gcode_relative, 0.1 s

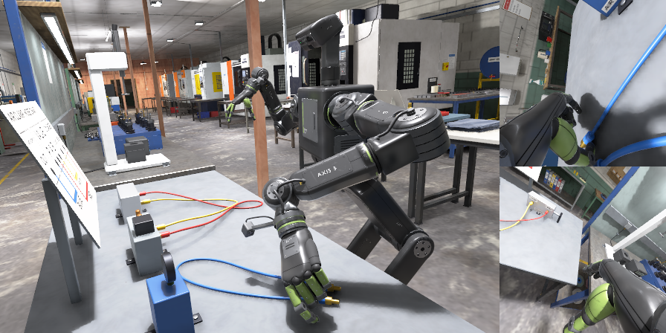R 288 -422 255, 0 0 -100, 100 0 0, 96, tips 15 -12 123, 21 106 124, 4 106 125, -13 107 122, -28 104 102. L 296 604 10, -46 24 -86, -46 -89 0, 39, tips 15 -9 117, 15 -84 117, 6 -44 74, -10 -40 66, -21 -39 60. Base. Camera 473 1101 420, -13 -96 -25, -99 15 -7

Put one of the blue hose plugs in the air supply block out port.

T2 G91 G1 X-0.2 Y1.6 Z-2.3 A0.0 B0.0 C0.0 S34.1
T2 M100 (thumb) 0.0 -2.4 -3.7
T2 M100 (index) 0.0 1.8 -2.9
